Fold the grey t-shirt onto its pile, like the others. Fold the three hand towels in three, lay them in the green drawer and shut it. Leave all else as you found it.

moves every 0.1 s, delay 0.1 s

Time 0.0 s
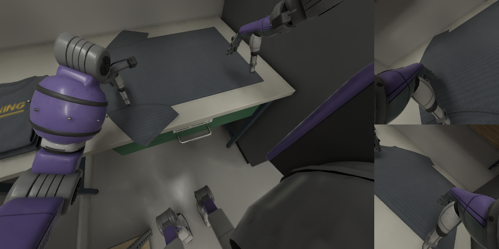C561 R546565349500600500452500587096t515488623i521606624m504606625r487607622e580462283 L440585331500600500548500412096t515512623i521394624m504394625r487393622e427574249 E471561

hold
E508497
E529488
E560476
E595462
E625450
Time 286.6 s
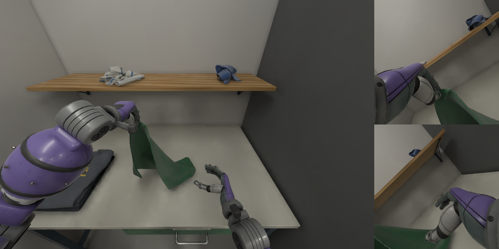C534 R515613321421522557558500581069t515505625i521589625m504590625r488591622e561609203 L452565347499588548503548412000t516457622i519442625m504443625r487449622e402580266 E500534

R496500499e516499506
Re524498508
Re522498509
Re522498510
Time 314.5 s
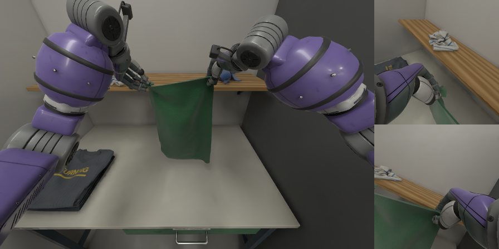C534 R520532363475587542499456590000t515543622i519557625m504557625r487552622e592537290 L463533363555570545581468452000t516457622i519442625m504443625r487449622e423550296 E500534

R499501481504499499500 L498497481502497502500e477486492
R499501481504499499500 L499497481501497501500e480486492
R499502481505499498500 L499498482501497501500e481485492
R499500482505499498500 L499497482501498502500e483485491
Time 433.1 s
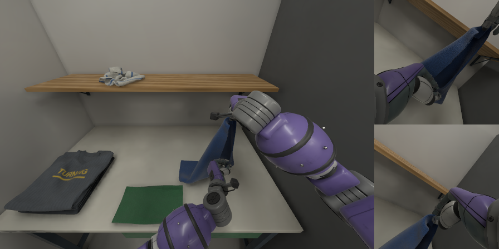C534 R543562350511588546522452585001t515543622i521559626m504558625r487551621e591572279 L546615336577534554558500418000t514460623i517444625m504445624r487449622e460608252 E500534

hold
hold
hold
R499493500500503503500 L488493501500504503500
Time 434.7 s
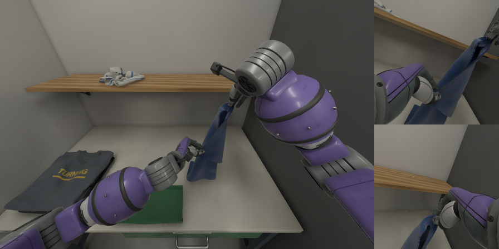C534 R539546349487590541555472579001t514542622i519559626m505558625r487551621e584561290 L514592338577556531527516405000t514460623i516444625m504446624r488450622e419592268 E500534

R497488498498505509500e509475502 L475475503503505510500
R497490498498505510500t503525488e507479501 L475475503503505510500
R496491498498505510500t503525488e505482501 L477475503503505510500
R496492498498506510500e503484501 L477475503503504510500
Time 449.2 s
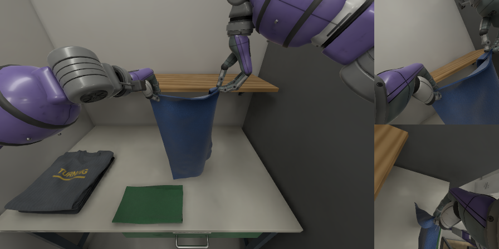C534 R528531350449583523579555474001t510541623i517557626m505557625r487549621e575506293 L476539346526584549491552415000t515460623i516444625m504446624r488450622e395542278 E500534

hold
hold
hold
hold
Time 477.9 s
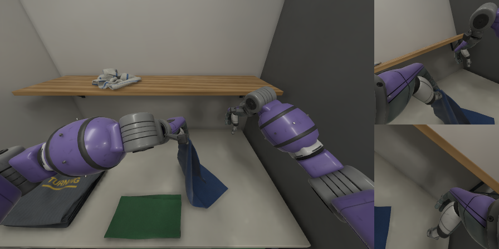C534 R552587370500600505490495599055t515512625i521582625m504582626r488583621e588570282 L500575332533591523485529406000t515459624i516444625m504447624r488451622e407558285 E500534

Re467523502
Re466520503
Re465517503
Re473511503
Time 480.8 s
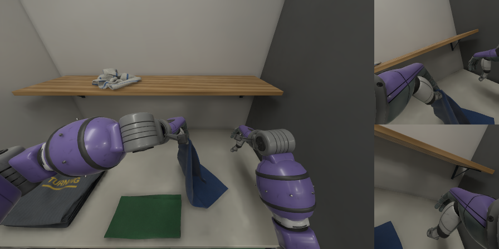C534 R552595348477592533531474592055t515512625i521582625m504582626r488583621e565605256 L500575332533591523485529406000t515459624i516444625m504447624r488451622e407558285 E500534

Re536493491
Re544484501
Re544480503
Re542477503
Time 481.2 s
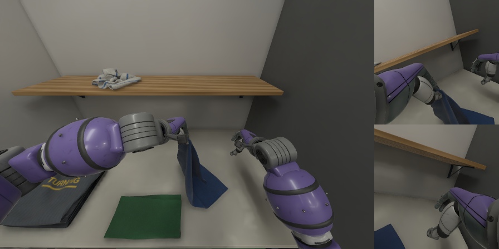C534 R551596346476590537536473589055t515512625i521582625m504582626r488583621e577604249 L500575332533591523485529406000t515459624i516444625m504447624r488451622e407558285 E500534

Re539474504
Re536472505
Re534471506
R500500500e531470507
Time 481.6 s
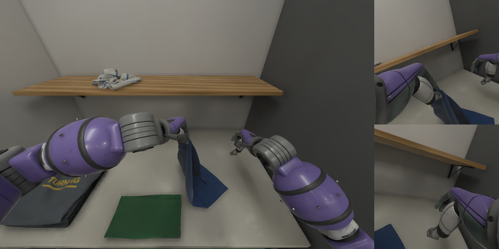C534 R551596346476590537536473589055t515512625i521582625m504582626r488583621e593594251 L500575332533591523485529406000t515459624i516444625m504447624r488451622e407558285 E500534

R500501498500501501500i500499500r500499500e525473504
R499505489503505504500e514489491
R498511481506509507500e503507477
R497514476507511509500
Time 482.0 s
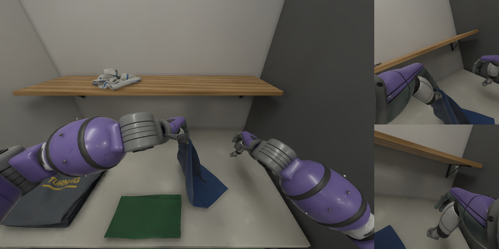C534 R551598343474588540541472587055t515512625i521581625m504582626r488582621e603585251 L500575332533591523485529406000t515459624i516444625m504447624r488451622e407558285 E500534

R497512476507511510500
R494514477505509509500
R491515478504507508500
R486516478503506508500
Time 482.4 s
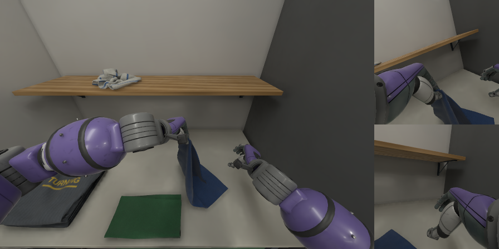C534 R549603334470580552557471577055t515512625i521581625m504582626r488582621e600592239 L500575332533591523485529406000t515459624i516444625m504447624r488451622e407558285 E500534

R481517478503506508500
R476518478503506508500e476520478
R473518479503506508500e473519479
R470520478502506508500
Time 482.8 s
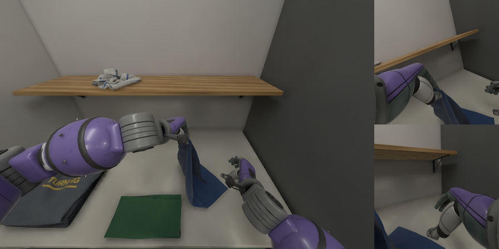C534 R541610325466574558566475571055t515512625i521581625m504582626r488582621e593600228 L500575332533591523485529405000t515459624i516444625m504447624r488451622e407558285 E500534

R467520478502506508500
R466521478503506508500
R468520481503506507500e467512478
R479513488
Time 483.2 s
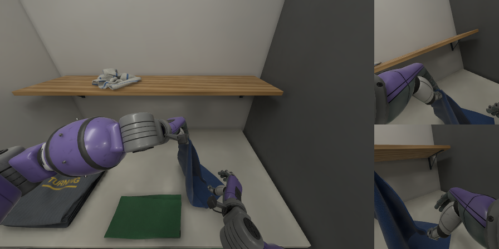C534 R527618317463567564575481564055t515512625i521581625m504582626r488582621e579607218 L500575332533591523485529406000t515459624i516444625m504447624r488451622e407558285 E500534

hold
hold
hold
hold
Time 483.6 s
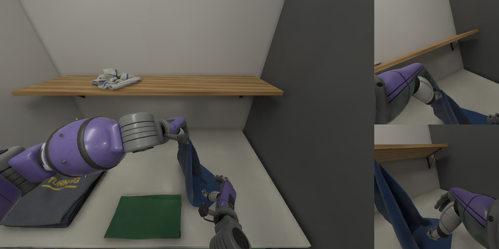C534 R524620315463566565576481562055t515512625i521581625m504582626r488582621e574609214 L500575332533591523485529406000t515459624i516444625m504447624r488451622e407558285 E500534

hold
hold
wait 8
R497505507500500501500
R495511514
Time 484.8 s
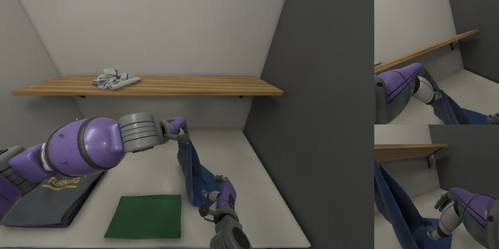C534 R524620315463566565576482562055t515512625i521581625m504582626r488582621e574609215 L500575332533591523485529406000t515459624i516444625m504447624r488451622e407558285 E500534

R494513517
R493513516
R493513515
R492514514
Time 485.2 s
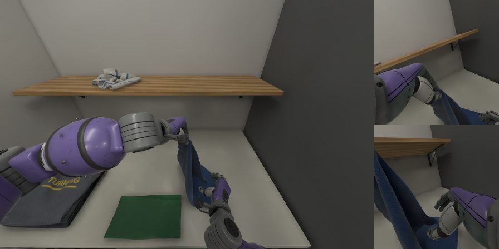C534 R521625322462566565576482562055t515512625i521581625m504582626r488582621e570610219 L500575332533591523485529406000t515459624i516444625m504447624r488451622e407558285 E500534

R492514514
R492513513
R495508508
hold
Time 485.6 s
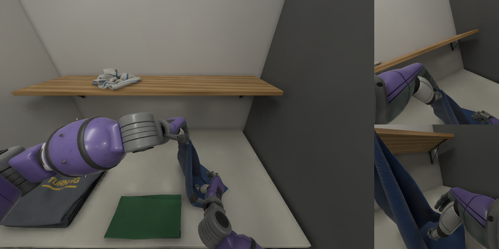C534 R518631327463566565576482562055t515512625i521581625m504582626r488582621e566612223 L500575332533591523485529406000t515459624i516444625m504447624r488451622e407558285 E500534

hold
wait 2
R500498501t500503500i500497500m500497500r500497500
R499496502i500498500m500499500r500494500
R499495502t501514498i500493499m500496499e501500505
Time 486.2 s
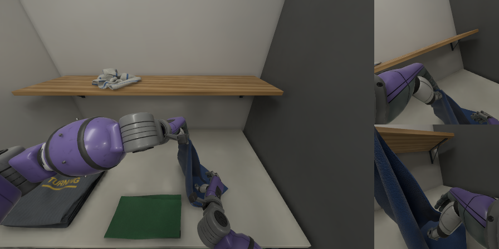C534 R518631327462566565576482562054t515512625i521581625m504582626r488581621e565612223 L500575332533591523485529406000t515459624i516444625m504447624r488451622e407558285 E500534

R499496502t500503500i500496500m500496500e501499505
Rt500504500i500495500m500495500r500497500
Rm500495500
Rt501508499i500496500m500498500
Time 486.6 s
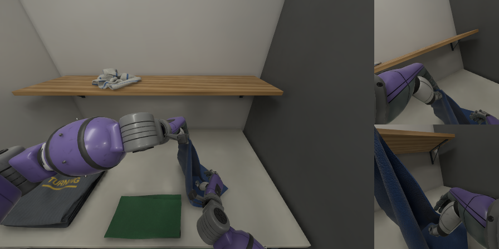C534 R517629329462566565576482562042t515519624i521575625m504577625r488576621e566612225 L500575332533591523485530406000t515459624i516444625m504447624r488451622e407558285 E500534

Rt501518496i500491498m500496499r500495500
Rt500503500i500496500m500496500
Rt499499501m500495500r500496500
Rt499495501i500502501m500501500
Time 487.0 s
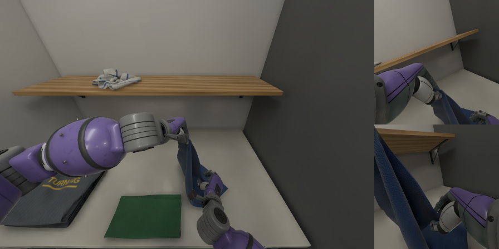C534 R517629328462566565576482562024t516531622i521567624m504572625r488571621e566612225 L500575332533591523485529406000t515459624i516444625m504447624r488451622e407558285 E500534

Rt501508498i500496499m500498499r500496500
Rt500501500i500499500m500498500r500498500
Rt500502501i500496501m500496501r500495500
Ri500498501m500497501r500497500
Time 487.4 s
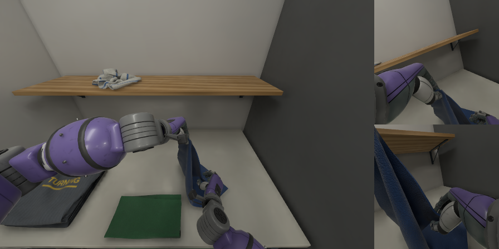C534 R517629329462566565576482562022t516531623i521566625m504570625r488567621e566612225 L500575332533591523485529406000t515459624i516444625m504447624r488451622e407558285 E500534

Ri500497500m500495500
Rt501509498i500495498m500497499
Rt500502500i500497500m500498500r500498500
Rt500504500i500496500m500495500r500495500
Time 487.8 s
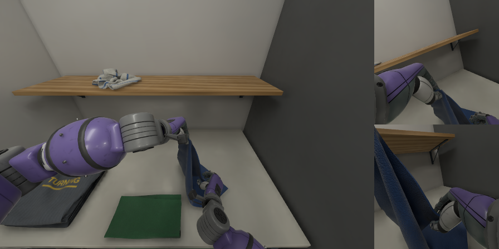C534 R517629329462566565576482562019t515531624i521564625m504565625r488564621e566612225 L500575332533591523485529406000t515459624i516444625m504447624r488451622e407558285 E500534

Rm500496500
Ri500497500m500495500
Rt500506498i500496499m500499499r500496500
Rt499500500i500499500m500499500r499500500
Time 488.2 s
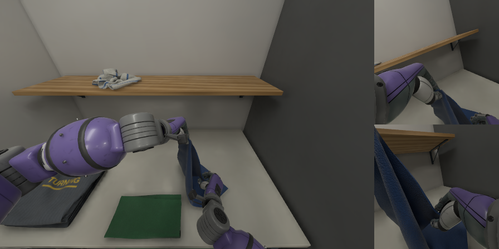C534 R517629329462566565576482562011t515534624i521560625m504561625r488560621e566612225 L500575332533591523485529406000t515459624i516444625m504447624r488451622e407558285 E500534

Rt500504499i500498500m500499500r500496500
Rt501513496i499493498m500496499
Rt503525490i499487495m500493497
Rt503526488i499485494m500492497r500497500
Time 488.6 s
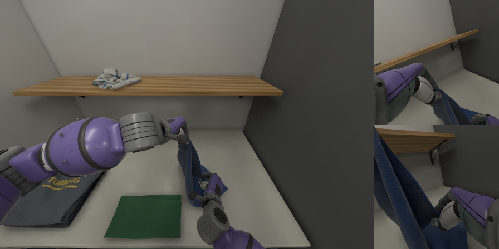C534 R517629329462566565576482562003t515539623i521556625m504559625r488556622e566612225 L500575332533591523485529406000t515459624i516444625m504447624r488451622e407558285 E500534

Rm500493497
Ri499484493r500498500
Rt503524488r500498500
Ri500483493m501494498
hold
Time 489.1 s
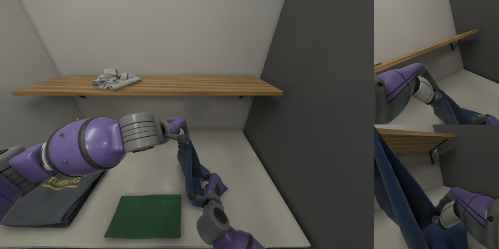C534 R517629329462566565576482562000t515543622i519557625m504555624r488553622e566612225 L500575332533591523485529406000t515459624i516444625m504447624r488451622e407558285 E500534

hold
Rt502524488m500493497r500499500
hold
Ri496483493
Rt502524488
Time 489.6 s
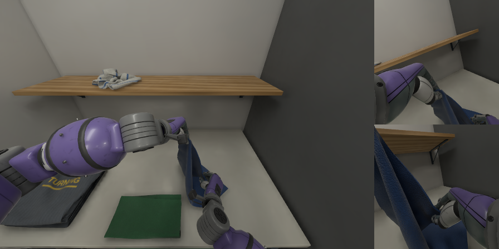C534 R517629329462566565576482562000t517544622i524556625m504553623r488551622e565612225 L500575332533591523485529406000t515459624i516444625m504447624r488451622e407558285 E500534

hold
Rr500499500
Rt503525488i499481493
Rm501495498
Ri498481492
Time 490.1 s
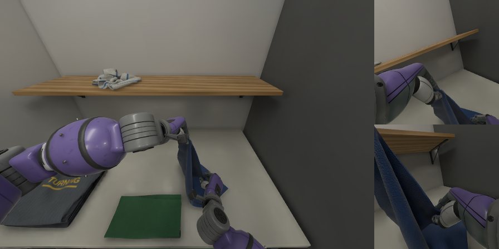C534 R517629329462566565576482562000t517544623i522556626m504553623r488550622e565612225 L500575332533591523485529406000t515459624i516444625m504447624r488451622e407558285 E500534

Rt502526487m501494498r500499500
Ri498481491m500494497
hold
hold
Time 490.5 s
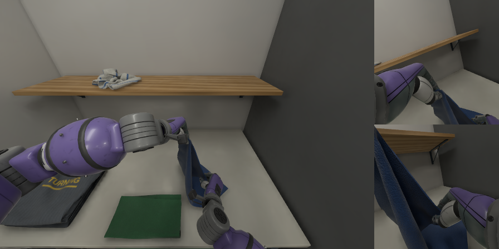C534 R517629329462566565576482562000t517544623i522556626m504552624r488550622e566612225 L500575332533591523485529406000t515459624i516444625m504447624r488451622e407558285 E500534

Ri495482492
Rm501494497
hold
hold
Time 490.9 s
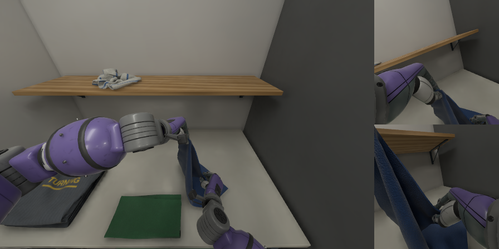C534 R517629329462566565576482562000t516545623i524555625m504552624r488549622e566612225 L500575332533591523485529406000t515459624i516444625m504447624r488451622e407558285 E500534

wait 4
R508490502501498495500 L498496501502499500500
R517480504502495491500 L496492503503499501500
R521475506502494489500 L494490504504499501500
R520476506501494489500 L494490504503499501500
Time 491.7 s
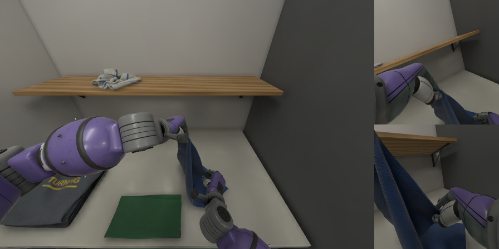C534 R521625329465567565573477564000t516545623i524555625m504552624r488549622e569611226 L499574333533591526486531406000t515459623i516444625m504447624r488451622e407557285 E500534

R517474506502494489500e525491514 L494490505504498501500
R514473506502494489500e524490515 L493489505504498501500
R511474507502494490500 L493489505503499501500
R510473508502495491500 L493487506503499501500
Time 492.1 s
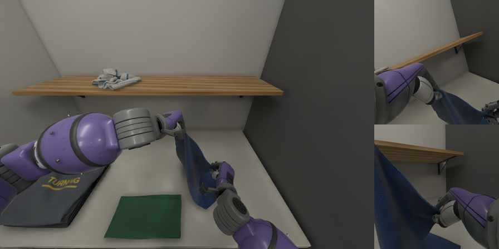C534 R528615331470571564563464569000t516545623i524555626m504552624r488549622e579607231 L496570335531590531488536408000t515459623i516444625m504447624r488451622e406556285 E500534

R509473508501495491500 L493488507503499501500
R508473508501496492500 L493488507503499501500
R506471508502496492500e513489519 L492488507503499501500
R505472508502495492500 L492488507502499501500
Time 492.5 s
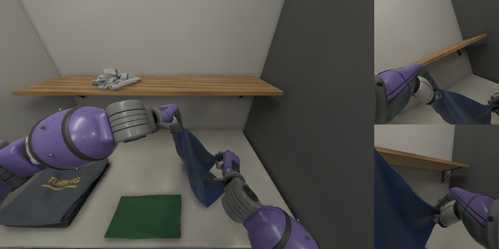C534 R532604335475573563553456572000t516545623i524555626m504552624r488549622e585603237 L493564338529589535488540409000t515459623i516444625m504447624r488451622e404553284 E500534

R505472508501495491500 L492487506503499501500
R505472508501495491500 L493487506503499501500e495491499
R503472508501496493500 L493489506503499500500
R503473507501497494500 L493489506502499500500
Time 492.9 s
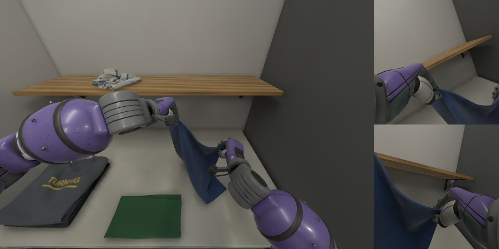C534 R534593338480575563542448575000t516546623i524556626m504552624r488549622e589599246 L490559340527588539489543410000t515459623i516443625m504447624r488451622e403550284 E500534

R503472507501497495500 L493489506502499501500
R503472507501497495500 L494489505503499501500
R502472507501497495500e505487520 L494489505503499501500
R502471507501497494500e505485521 L494488505503499501500
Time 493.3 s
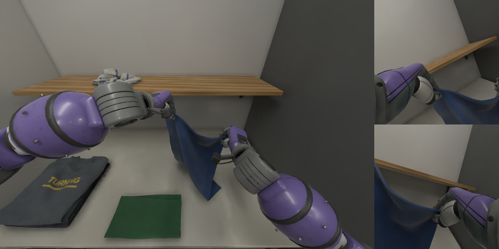C534 R536582341483576563535445576000t516546623i524556626m504552624r488549622e591595253 L487555343526587542490546412000t515459623i516443625m504447624r488451622e402548283 E500534

R502473506501497494500e504485520 L494489506502499501500
R501473507501497495500e503486519 L495490506502499500500
R501472507501497495500 L495490506503499500500
R501471508501497495500 L495489506503499501500
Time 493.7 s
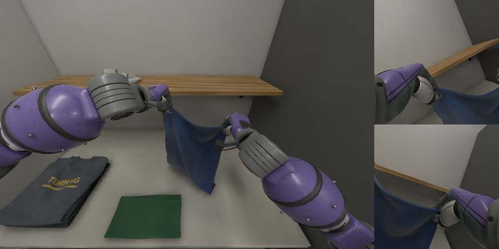C534 R536570344486576564527441576000t516546623i524556626m504552624r488549622e592589261 L485550345525586545490549413000t515459623i516443625m504447624r488451622e401546283 E500534

R500472508501497495500 L494489507503499501500
R499472509501497495500 L495490507502499501500
R499472509501498495500 L495490508502499501500
R499472510501498496500 L496490508502499501500
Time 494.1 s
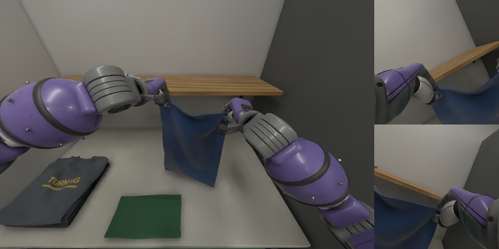C534 R537559347489576564519438576000t516546623i524556626m504552624r488549622e592582270 L483546348523584549491552415000t515459623i516443625m504447624r488451622e401544283 E500534

R499472510501498496500 L495490509503499500500
R498471510501497496500 L496491509503499500500
R497472511501497496500e497479518 L496491509503499501500
R498473511501498496500 L496491509
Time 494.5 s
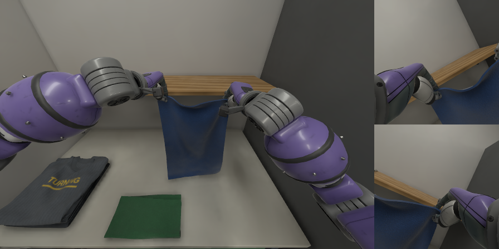C534 R536547351492576565513436576000t516546623i524556626m504552624r488549622e590576278 L481542352522583552492555417000t515459623i516443625m504447624r488451622e401543284 E500534

R499483507 L498494506
R499493502 L499498502501500500500
hold
hold
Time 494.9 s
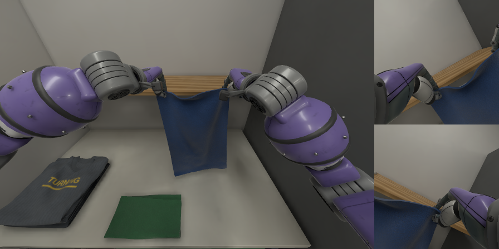C534 R536540354493576565509436576000t516546623i524556626m504552624r488549622e589570282 L480540354521582554492556418000t515459623i516443625m504447624r488451622e401542284 E500534

L500500500
hold
hold
hold
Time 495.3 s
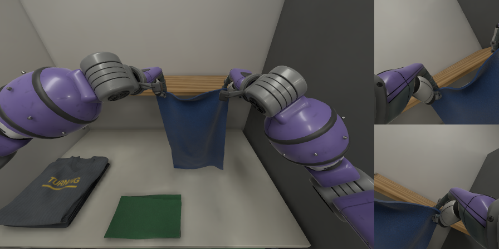C534 R535540354493576565509435576000t516546623i524556626m504552624r488549622e589570282 L480540354521582554492557418000t515459623i516443625m504447624r488451622e401542284 E500534

hold
hold
hold
hold
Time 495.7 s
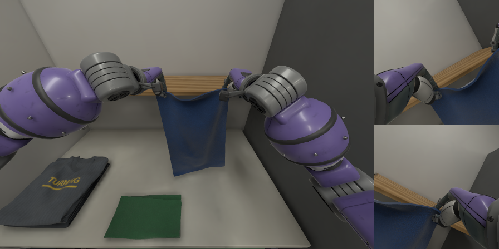C534 R535540354493576565509435576000t516546623i524556626m504552624r488549622e589570282 L480540354521582554492557418000t515459623i516443625m504447624r488451622e401542284 E500534

hold
B495499500
B484497500
B471495500
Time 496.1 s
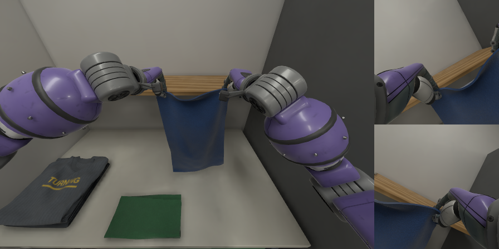C534 R535540354493576565509436576000t516546623i524556626m504552624r488549622e589570282 L480540354521582554492556418000t515459623i516443625m504447624r488451622e401542283 E500534

B464494501
B467495501
B482497500
hold
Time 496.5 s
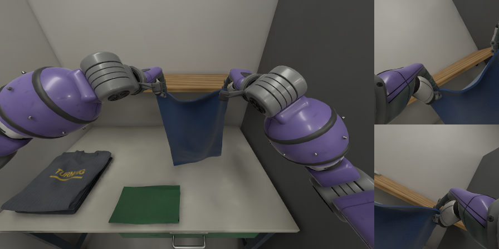C534 R535539354493575566509435575000t516546623i524556626m504552624r488549622e588570284 L480539355521581554491557418000t515459623i516443625m504447624r488451622e401542285 E500534

hold
hold
hold
hold
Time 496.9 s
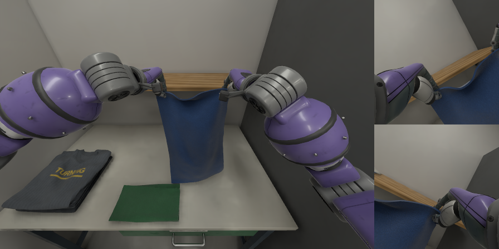C534 R535540354493576565509436576000t516546623i524556626m504552624r488549622e589570281 L480540354521582554492556418000t515459623i516443625m504447624r488451622e401542283 E500534

hold
hold
hold
hold
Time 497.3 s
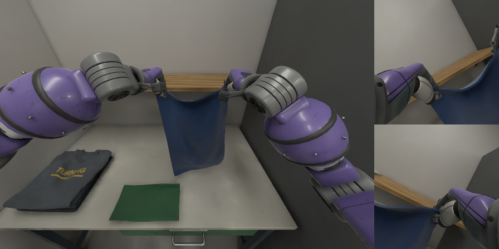C534 R535540354493576565509435576000t516546623i524556626m504552624r488549622e589570282 L480540354521582554492556418000t515459623i516443625m504447624r488451622e401542284 E500534

hold
hold
hold
hold
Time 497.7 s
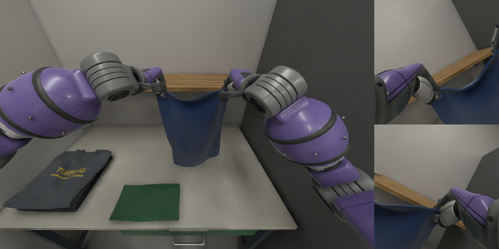C534 R535540354493575565509435576000t516546623i524556626m504552624r488549622e589570282 L480540354521582554492557418000t515459623i516443625m504447624r488451622e401542284 E500534

hold
Re489510501
Re478520502
Re472524501
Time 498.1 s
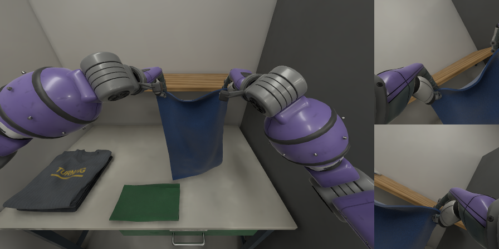C534 R535540354493575565509435576000t516546623i524556626m504552624r488549622e587571282 L480540354521582554492557418000t515459623i516443625m504447624r488451622e401542284 E500534

Re473520501
hold
hold
hold
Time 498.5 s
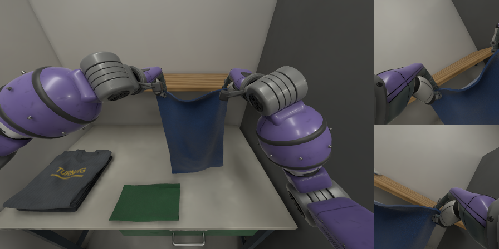C534 R535540354493576565509436576000t516546623i524556626m504552624r488549622e578579283 L480540354521582554492557418000t515459623i516443625m504447624r488451622e401542284 E500534

hold
hold
hold
R500500500
